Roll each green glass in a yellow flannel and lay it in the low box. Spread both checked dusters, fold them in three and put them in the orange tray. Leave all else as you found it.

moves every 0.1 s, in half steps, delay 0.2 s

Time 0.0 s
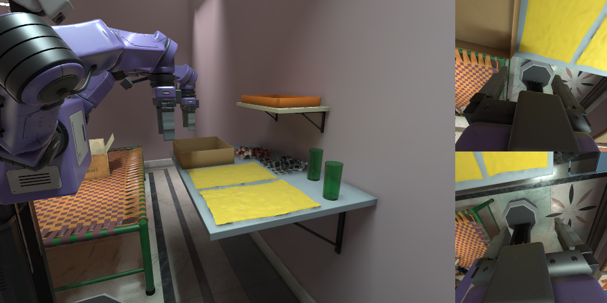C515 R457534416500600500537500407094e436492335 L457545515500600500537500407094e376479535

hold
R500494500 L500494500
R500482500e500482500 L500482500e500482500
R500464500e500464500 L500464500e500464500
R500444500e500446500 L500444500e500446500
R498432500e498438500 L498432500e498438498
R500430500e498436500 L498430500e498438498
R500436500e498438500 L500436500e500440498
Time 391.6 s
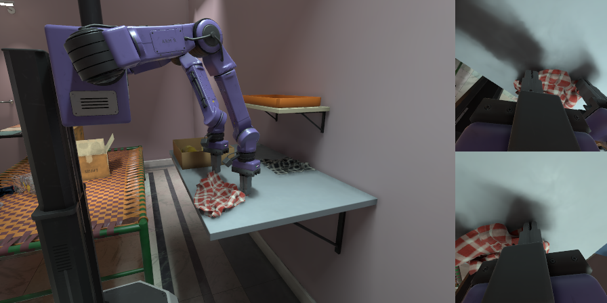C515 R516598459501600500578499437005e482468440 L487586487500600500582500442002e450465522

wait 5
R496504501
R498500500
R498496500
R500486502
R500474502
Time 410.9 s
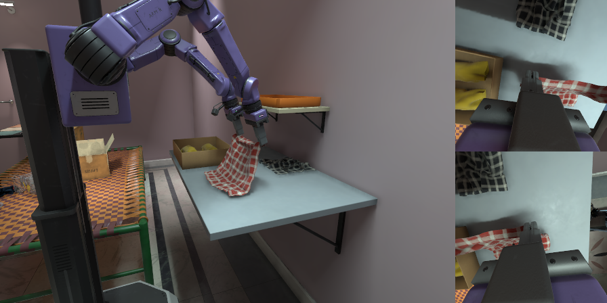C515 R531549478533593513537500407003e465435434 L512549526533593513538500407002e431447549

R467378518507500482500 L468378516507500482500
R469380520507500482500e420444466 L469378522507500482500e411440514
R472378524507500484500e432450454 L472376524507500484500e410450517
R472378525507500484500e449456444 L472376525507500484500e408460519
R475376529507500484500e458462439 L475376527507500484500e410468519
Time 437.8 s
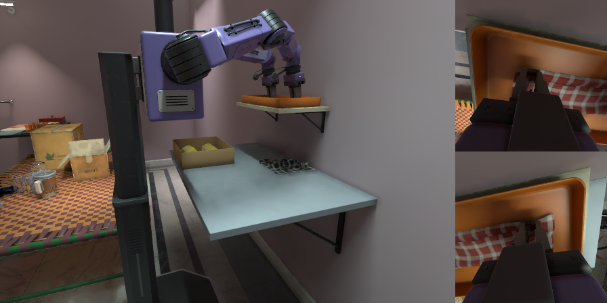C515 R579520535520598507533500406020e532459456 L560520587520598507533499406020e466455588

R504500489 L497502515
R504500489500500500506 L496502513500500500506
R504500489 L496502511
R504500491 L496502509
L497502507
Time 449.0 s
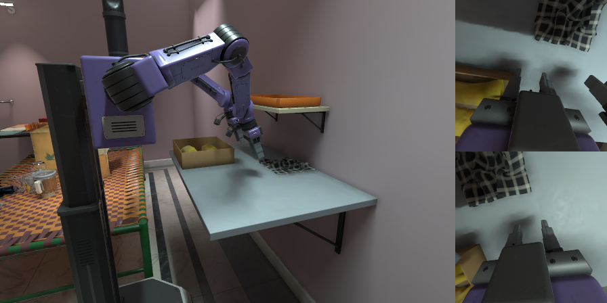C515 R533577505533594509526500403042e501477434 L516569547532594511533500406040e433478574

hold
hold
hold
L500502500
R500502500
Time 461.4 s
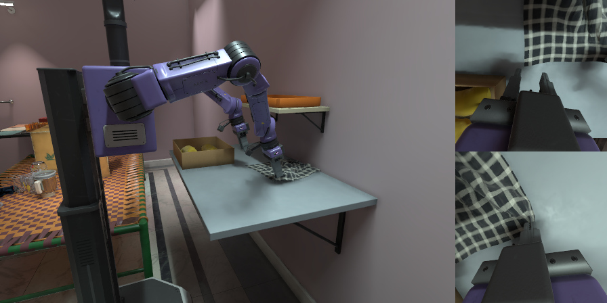C515 R552590483532594507521500402002e508484419 L521576535529596506521500402040e442483568

R475498429497510507500 L513512473501506504500
R473498432499510506500 L511512473501506504500e520518486
R469498432499512506500 L514512475498506502500e518520488
R468498435499512506500 L514512475498508502500
R468496439499512506500 L512514477498508502500
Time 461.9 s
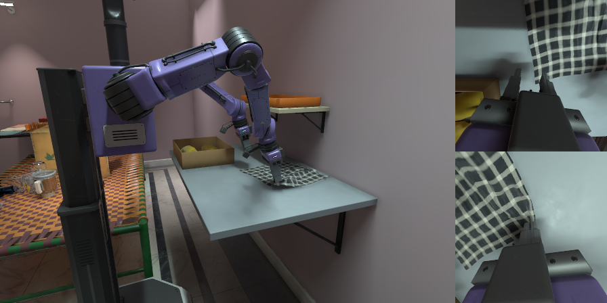C515 R547590469529596505514500401002e507479409 L524578530526597505516500401040e446486565

R470498449497510505500 L510510478498506502500
R476498460499508504500 L509508484498504502500
R483500475 L506506489
hold
R497500496
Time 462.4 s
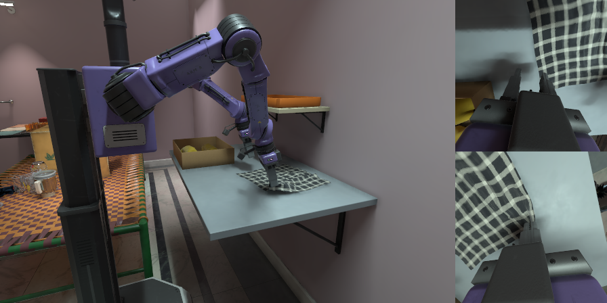C515 R541589458526597502507500400002e505474403 L526580526524597502512500401040e449488562

hold
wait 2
R500502500500498500500 L490504488501494504500
R500504500498494502500 L480512471499486508500
R500508500498490502500 L466522449497476515500
R500512500499486504500e510518486 L459530434495468519500e529502460
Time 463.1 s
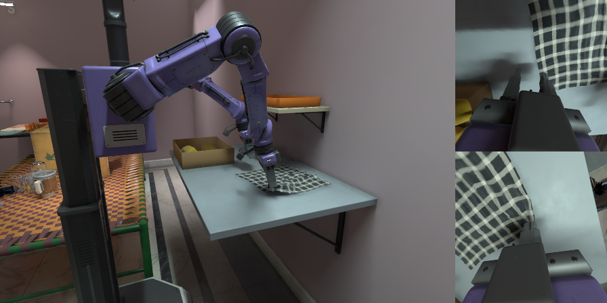C515 R540589457526597502507500400002e505474403 L526581524523597503513499401040e450488561

R500514500501484504500 L457534431494464521500e531508458
R500514500501482506500 L458538437494464521500e529512460
R500514500499482506500 L464540446493470520500e526518465
R498514500499482506500 L467542453495478517500e523520469
R498514500499482504500 L474542460494482513500e520526476
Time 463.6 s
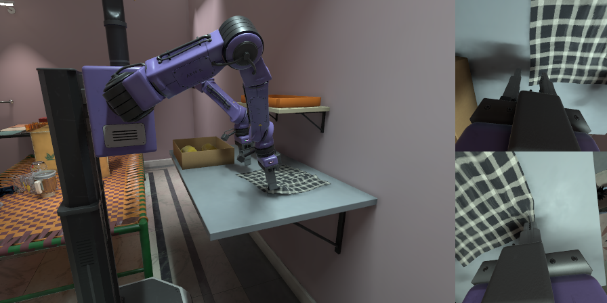C515 R541592457522597504517500402002e507478400 L518587512510600503535499406040e456489553

R498514500499480504500 L480540471494484511500e515526483
R500514498499480504500 L486536480496488509500e510526490
R498514498499480504500 L494530491
R500512500499484504500 L497524496
R498508500498488502500 L500516500
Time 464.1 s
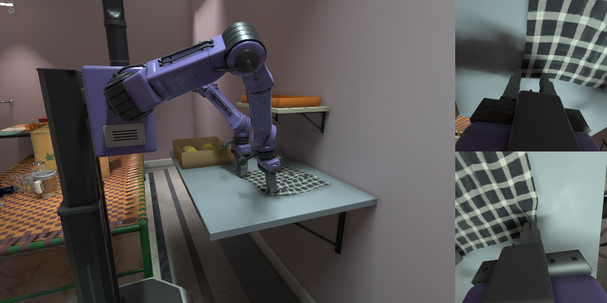C515 R540594457519598506529500404002e508481398 L514595506501600500546500411040e459493550

hold
R498502500500496500500
hold
hold
hold
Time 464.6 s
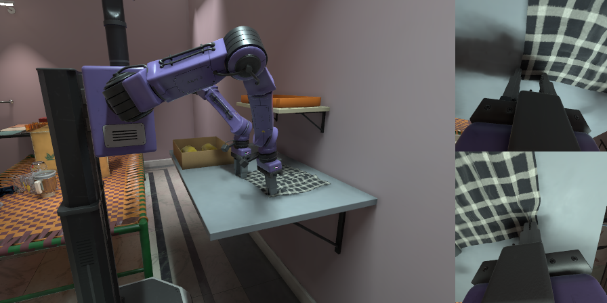C515 R540596457517598506537500407002e509483397 L513598505500600500547500412040e460495549

R487500498 L488504500
R473500497498500502500 L473504499
R452500495499500504500 L453504499500502500500
R436500494497500505500 L436504498500504500500
R423500492497500507500e492480499 L428504497e484476521
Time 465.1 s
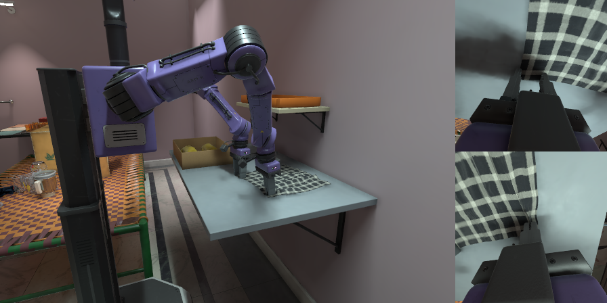C515 R537596456516599506537500407002e508482397 L510598505500600500547500412040e459493550

R419500491e492480501 L424504496498504502500e482478524
R417500491497500507500e492482501 L422504496498504502500e482480522
R419500493e493480505 L422504496e483476517
R417500493497500507500 L422504498500504500500e484476513
R419500493 L422504496500506500500e486476511
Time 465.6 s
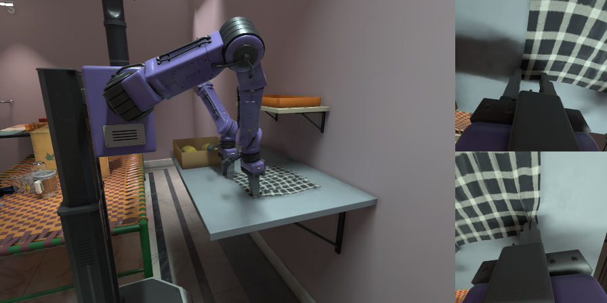C515 R521596454512599505537500407002e507477398 L496598504500600500544500410040e455488554

R419502491499500504500 L420504496e486478511
R419502491499500504500 L420504496500506502500
R419502491499500504500 L420504496
R417502493497500507500 L422504498500504502500
R417502493 L422504498498504500500e489484506
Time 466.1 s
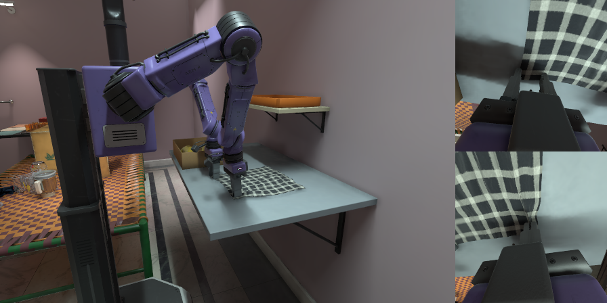C515 R504596453510599504537500407002e505474401 L481598503500600500541500409040e453483555

R418502495 L420504496498506500500e491490504
R417504493499500504500 L420504496e491490506
R420504495499498504500 L422504496500504502500e494490501
R432504494499498506500 L433504498500504502500
R446504496 L447504498
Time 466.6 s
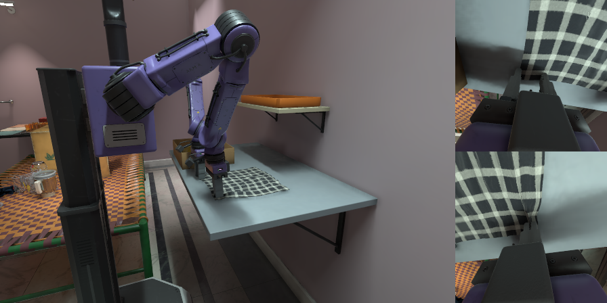C515 R488596451507600502537500407002e505473406 L465598503501600500539499408040e450479556

R467504496499500504500 L467504498
L484504499
hold
hold
hold
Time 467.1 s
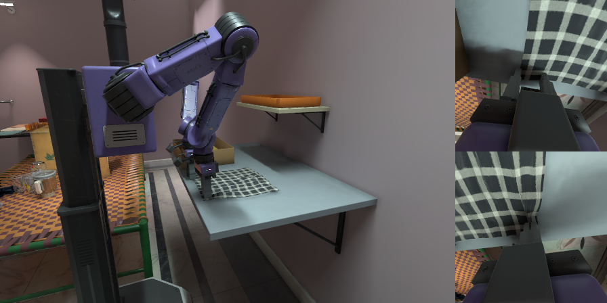C515 R481596451505600502537500407002e504473409 L459598502500600500537500407040e450478556

R500508500497500507500
R500512498496500511500
R500514498496500511500
R500512498497500507510
R501510496 L498504500
R505506493500500502508
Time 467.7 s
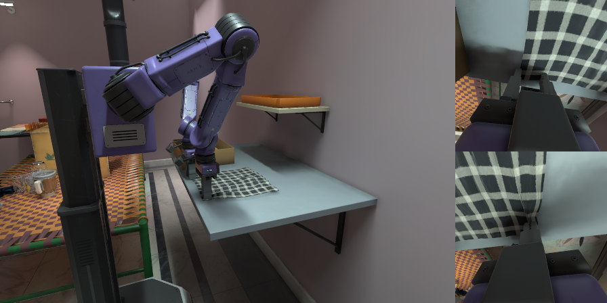C515 R480597450501600500537500407012e505474409 L459598502500600500537500407040e450478556

R506506491
R506504489500500500508
R508504488
R508504488498500500507
R508504488
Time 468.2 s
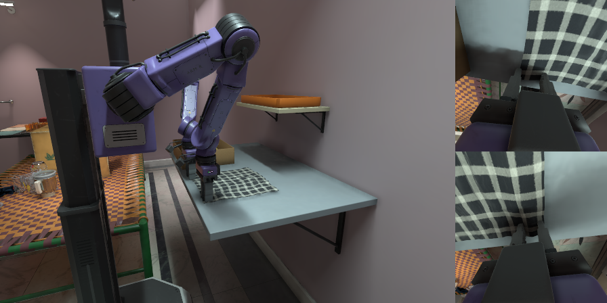C515 R481598449500600500537500407028e505474407 L458598502500600500537500407040e450478556

R506504489500500500506
R506504489e503506485
R506502491 L500502500
R505494493 L500494500
R506484497 L502484502
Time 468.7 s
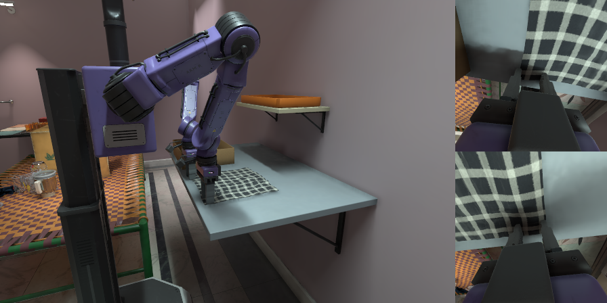C515 R482598447500600500537500407040e505473405 L458598502500600500537500407040e450478556

R515470503 L513470506
R527458511 L528458511
R548452520e482470469 L553452521e468476524
R568452528e488482466 L576454529e469486528
R583466533500502500500e497498472 L594466535e479502528
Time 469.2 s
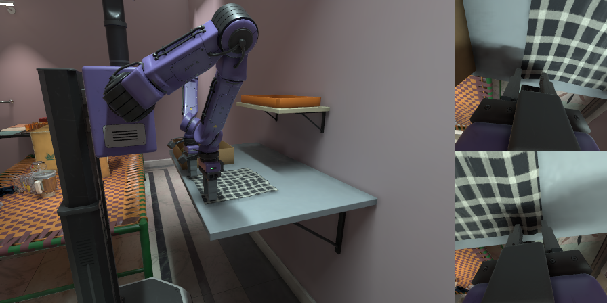C515 R484593447500600500537500407041e503470402 L461593503500600500537500407040e448475557

R592480538e507514484 L602480536e492516522
R599492539500504500500e513524495 L605492538e503526516
R601496540e517530503 L607496539e510530510
R606496543500504500500e518534509 L609498541e515532505
R608498545e521536516 L614498542e518536501
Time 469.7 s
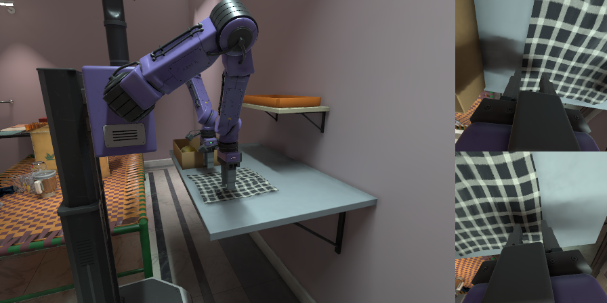C515 R504587455500600500536500407041e503471397 L482587511499600499537500407040e444477562

R614498546500504500500e520540523 L616498546e524540496
R619498547e522544529 L620498545e528542489
R623498550e521548535 L625500548e534546484
R623498550500502500500e520552541 L624500546e536550477
R610500545e516548542 L609500541e534548475
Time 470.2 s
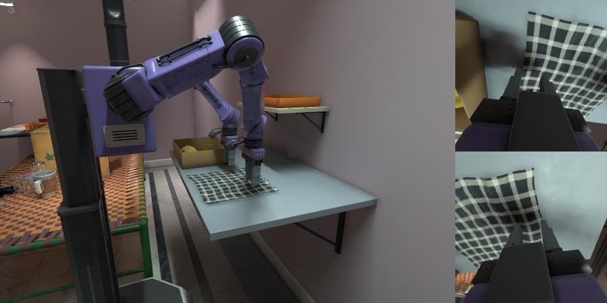C515 R527587464499600500534500406041e508479401 L506587520499600500537500407040e449485561

R588500537502504498500e513542536 L587500533
R553500523502502498500e506526523 L554500518
R527500511 L526498509
hold
hold
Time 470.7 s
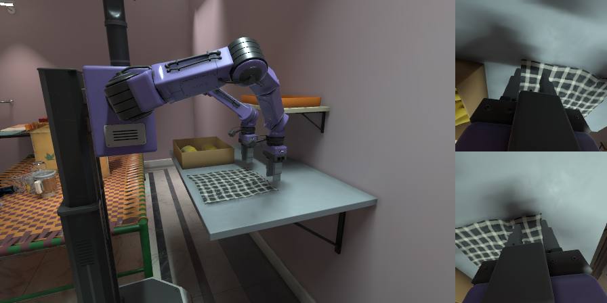C515 R543587471499600500532500405041e510487408 L522587526499600499537500407040e454492557

hold
hold
R500532502500498500500 L506534501
R500560502 L513562502
R500572502500496500500 L513574502
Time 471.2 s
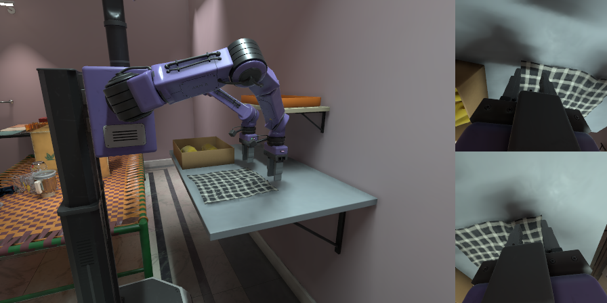C515 R544587471500600500532500405041e510487408 L523587526500600500537500407040e455493557

R502556502 L513556502
R500534502 L506534501
R498518500 L500516500
L498508500
R500506500500500500492 L500508500500500500493
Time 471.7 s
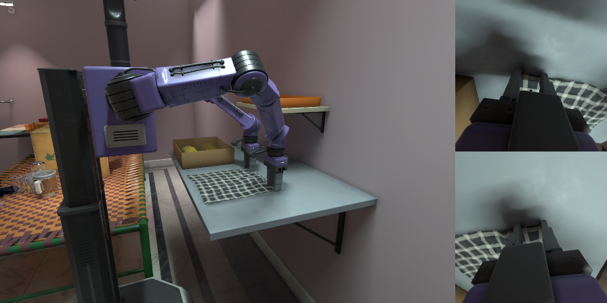C515 R544598472500600500534500406041e511493412 L525597527499600500537500407040e458500554

R500506502 L502508498
R499506504498500500493 L501506496500500500490
R497506507 L503506493
R498506509500500500494 L502506491500500500495
R498506509 L504506491
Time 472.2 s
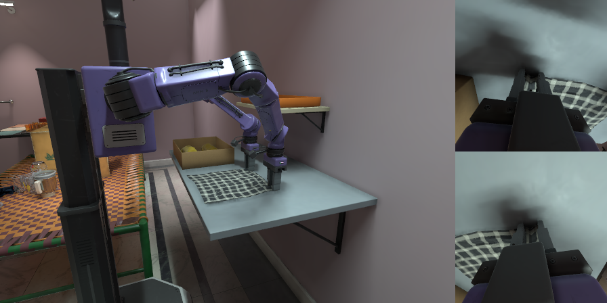C515 R544598472500600500534500406027e511494412 L525598526500600500537500407027e458500553

R498506509500500500495 L504506491500500500494
R498506509 L504506491
R498506509500500500494 L502506491500500500494
R498506509 L502508491
R498506509500500500497 L502506491498500500497
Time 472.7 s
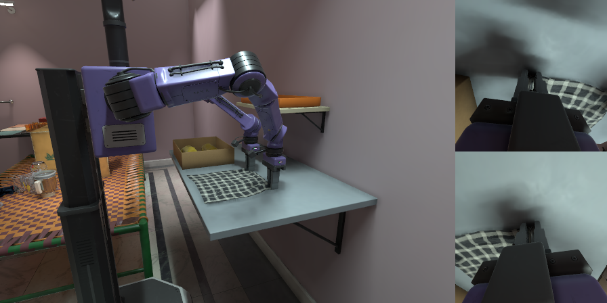C515 R543598474500600500534500406011e511494414 L526598524500600500537500407010e459500552

R496506509e501506504 L504508489
R496506509e501506504 L504508491498500500503
Re502508500 L503506493
hold
L502506498500500500497
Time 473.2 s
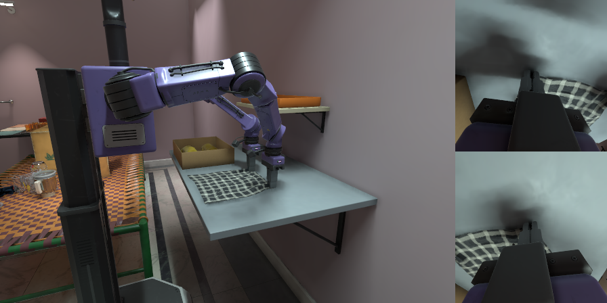C515 R542598475501600500534500406006e511494415 L526598523500600499537499407006e459500551

R500506502500500502495
hold
hold
hold
hold
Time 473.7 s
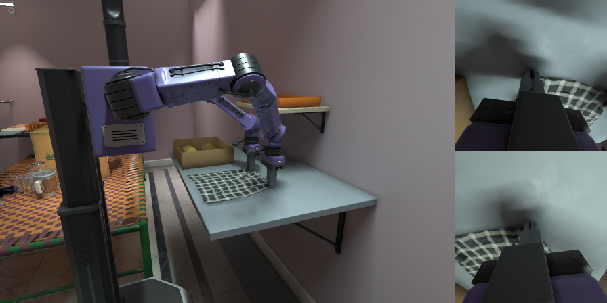C515 R542598476500600500534500406003e511495414 L526598523500600500537499407006e459500551

hold
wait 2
R500504502 L500506500500500502490
R500502502 L500504500
R500498502 L500500498500500500500e499504504
R500494500500500498500 L500496498
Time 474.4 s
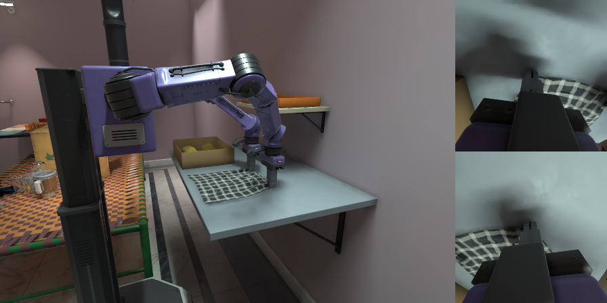C515 R542598476500600500534500406003e511495415 L526598522500600500537500407002e460500550

R498486498501500496500 L498488498501500496500
R495476497503500493500 L494478501503500493500
R493468493504500491500 L492466499504500491500
R493462493504500489500 L489462498504500489500
R491464494504500489500 L491462498504500489500
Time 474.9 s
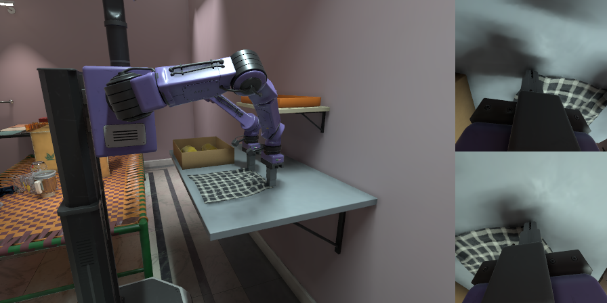C515 R542595476503600501534500406003e511491413 L526595522503600501537500407002e458497552

R493474497 L494474499
hold
hold
L500500500
hold
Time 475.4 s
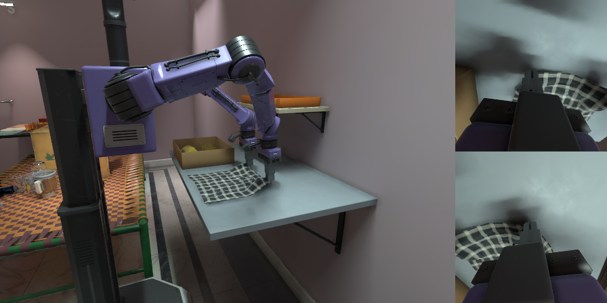C515 R541590475508600503534500406003e509486411 L524590522508600503537500407002e456492554

hold
R504490501503500493500 L502490502503500493500
R509480504506500487500 L509480504506502487500
R518464507508500476500 L516462509510502476500e487464506
R524450510511500470500 L520450510511504470500
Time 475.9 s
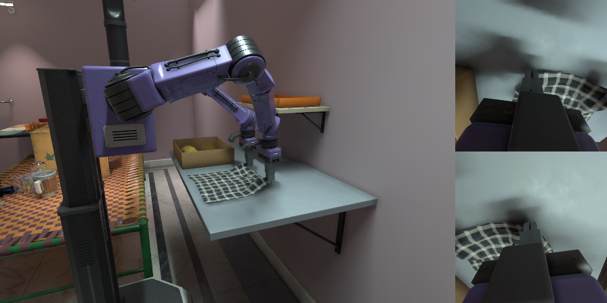C515 R541589475510599504534500406003e509484411 L525589522510599504537500407002e456490554

R528442511512500465500e477444496 L525442514512504465500
R531438513513500463500e473442499 L527438513514504465500
R533436514513500463500e472444503 L529436513513504463500
R533434514513500463500e469442508 L531434513513502463500
R534432516513500463500e468446512 L531432515513502463500
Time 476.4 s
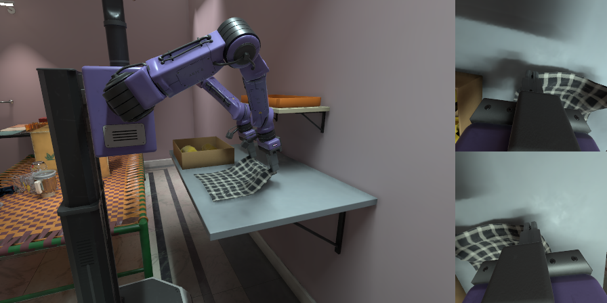C515 R546579477530595511534500406003e506476410 L529579525530595511535500406002e453482555

R534432516513502463500e466450514 L534432516513500463500
R536434518513500461500e470460514 L536436518513500463500
R538438517513500461500 L538438519513500463500
R540442519513500461500 L540442519513500463500
R542446519513500463500 L542446519513500463500
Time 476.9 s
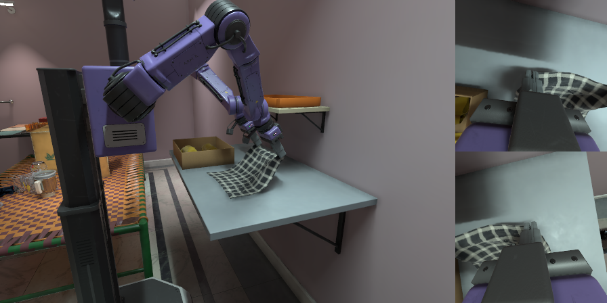C515 R554564481556580520534500406003e498464412 L537564528556581520534500406002e448471552

R538454517513500469500 L538456517512500467500
R532466517510500476500 L531466515509500474500
R518480511507500484500 L520478509
L509490504502500491500
R502496502
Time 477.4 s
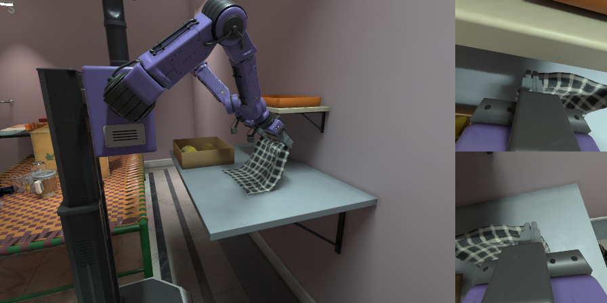C515 R561556484571566526534500406003e498463413 L544556532571566525534500406002e447469551

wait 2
L500500500
R500500498
R491498496 L491498496
R480498491 L478498492500498500500
R463496487500498500500 L461496485
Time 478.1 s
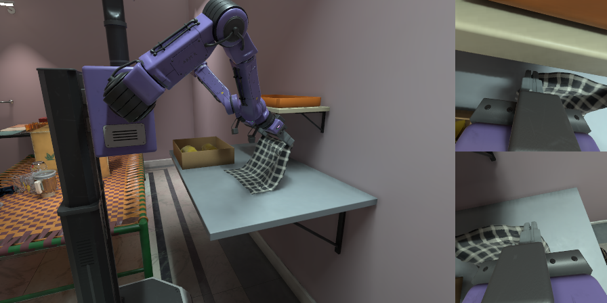C515 R562555484572564526534500406003e498463412 L544555532572564525534500406002e447469552

R450496483 L445496480
R441498478 L437496477500498500500
R439498477500498500500 L434498476
R436500475 L436500475
R436502475 L436504475
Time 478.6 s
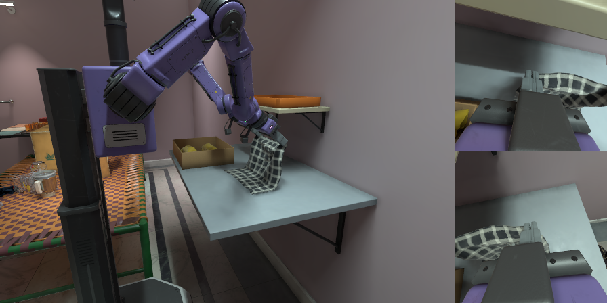C515 R552555480572564527535500406003e496460409 L534555528572564526535499406002e443465552

R438510475500500498500 L438510475502498500500
R441520476 L438520475502498498500
R443538478501500496500 L443536476e512512500
R445552480501500496500 L445552478501500496500
R447560479503500493500 L447560479503500493500
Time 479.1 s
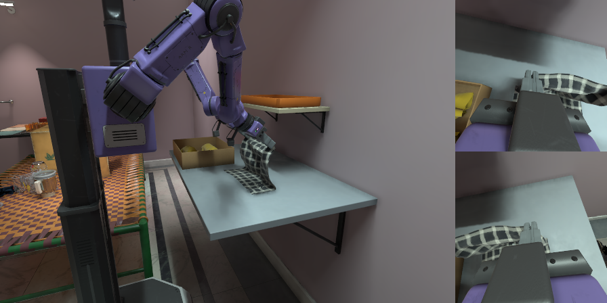C515 R539557476572563527535500406003e495459406 L521557523572563527536500407002e442463552

R447562479e537550512 L448562481
R447560479503500493500e548570495 L447560479503500493500
R447556479e555588478 L447558479e535552500
R449556479501500496500e555600469 L449558477501500496500e532572520
R449556479502500498500e549604467 L449556479e525590538
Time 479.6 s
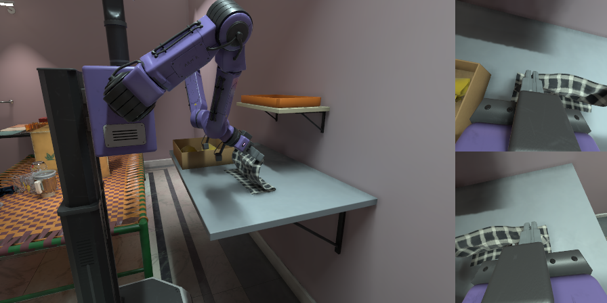C515 R529569471575560528535500406003e503470407 L511569519575560528535500407002e449470550

R450554481e539600468 L450554481e520594543
R450548481500500502500e529590470 L450548483498500502500e511586539
R450540481498500509500e519570468 L450540481498500509500e501572538
R451532479495500515500e509542474 L452532480495500515500e491556538
R460522481493500518500e502518479 L458522481493500518500e489534528
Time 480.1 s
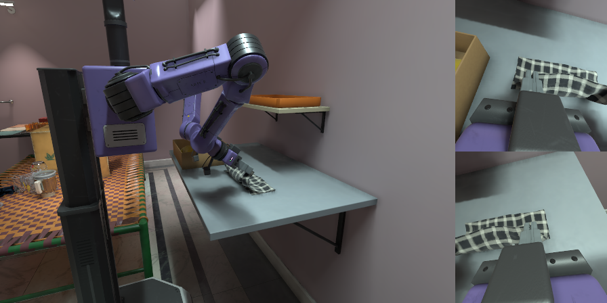C515 R518580467575560528535500406003e511489401 L501580514575560528536500407002e452487558

R467514488493498516500 L467514486493500516500e491514518
R480508493496498511500 L480506493496500511500
hold
hold
R500500498
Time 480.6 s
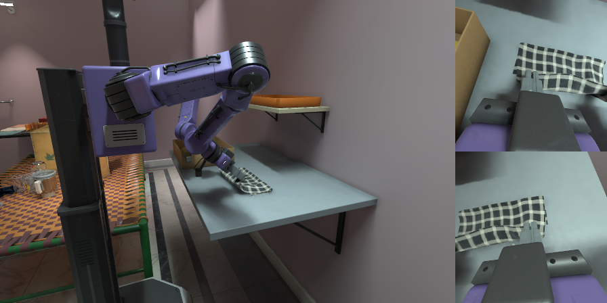C515 R512583465568568526536500407003e511491398 L494583512568568526536500407002e451491562

hold
hold
R504498501497502505500 L505498503499500504500
R513496504494502511500 L513496506496500511500
R524496510491500520500 L524496510491500520500
R533496514489500527500 L533496514489500527500
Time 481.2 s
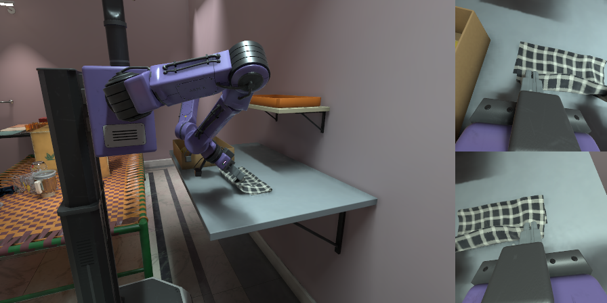C515 R513583465567570525535500406003e511489398 L495583512567570526536500407002e450491562

R540498517488500533500 L539500515487500531500
R544502518488500535500 L544502518486500535500
R548508520488500537500 L548508518486500535500
R550512519488500537500 L550512519486500535500
R548516520488500535500 L548516518486500535500
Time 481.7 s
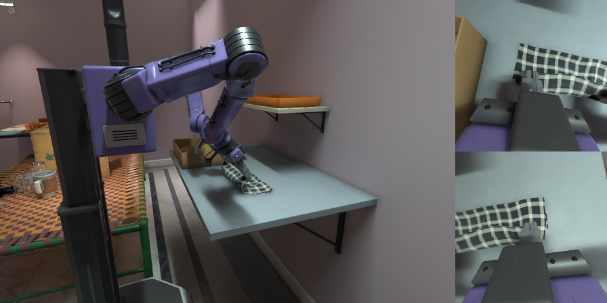C515 R521583468551584519535499406003e509483394 L502583516550584520536500407002e446486565

R546520520488500533500 L546520518486502533500
R542524519488498533500 L544522516485502531500e512528498
R538526517487498531500 L539524515487502531500e515534495
R533526514489498528500 L535526514489500528500e517536493
R529526513492500524500 L530526511490500524500e519538490
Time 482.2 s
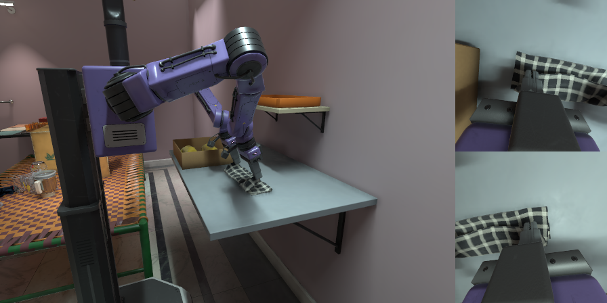C515 R530587472529595511535500406003e509485399 L512587519529595511536500407002e448489565

R526526509492500522500 L526528509492500522500
R520526509494500521500 L522528508491500520500
R516524507493500518500 L516524507493500516500
R511520504496500513500 L511520504494500513500
R507512503498500509500
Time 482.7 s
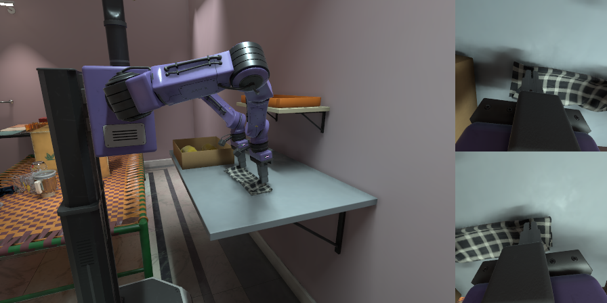C515 R535593474513599505535500407003e511491403 L517593521513599504536500407002e451497562

hold
L500500500
hold
hold
R504504501498500502500 L503506504499500504500
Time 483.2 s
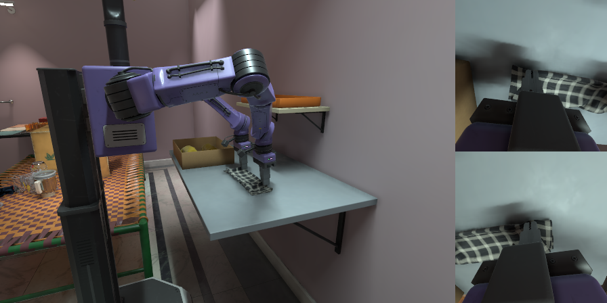C515 R536594474509599504536500407003e512493404 L518594521510599503536500407002e452498561

R507510503497500507500 L507510505497500507500
R511514502494500511500 L509514506496500513500
R511516502494500513500 L509514504495500515500
R508512501494500513500 L507514505494500513500
R504512499496500511510 L505512503496500509510
R503508495499500506509 L501508504499500504509
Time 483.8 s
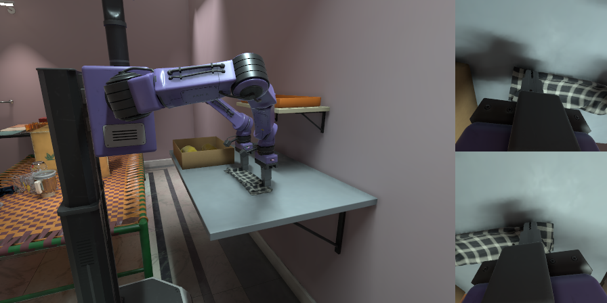C515 R538596474504600501535500407003e512497407 L519596522503600501536500407002e454502559

R503504493500500502513 L498504509500500502511
R504502491500500500500 L496504511
R504502489500500500509 L496504513500500500513
R506502489e501508486 L496504513
R506502489500500500507e502508487 L494504513500500500508
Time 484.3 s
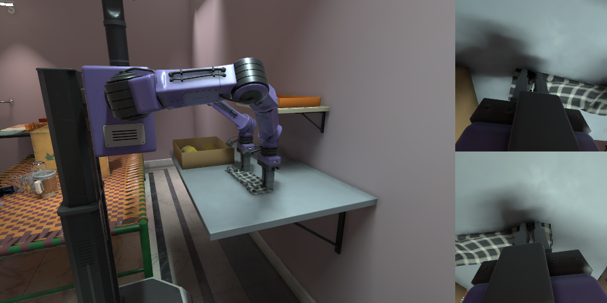C515 R538597473500600500536500407026e512498407 L519597523500600500536500407025e454503559

R504502489 L494504513
R504502489500500500508 L494504513500500500508
R506502487 L494504513
R506502489 L496502513
R504496491 L496496511
